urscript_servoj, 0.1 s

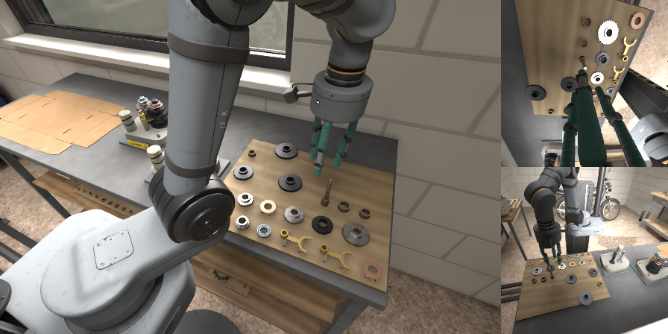R joints 33 -3 12 106 -21 74 -14, 461 -239 160, -1 1 -100, -60 -80 0, 48. Torso joints 721. Base. Camera 25 -278 557, 63 33 -70, 43 -90 -4
servoj([0.5704, -0.0460, 0.2026, 1.8535, -0.3588, 1.2993, -0.2434])
rq_move(160)
set_torso([0.721])
set_base([0.000, 0.000, 0.0000])

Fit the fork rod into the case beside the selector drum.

servoj([0.6004, -0.0322, 0.2472, 1.8199, -0.3573, 1.2744, -0.2744])
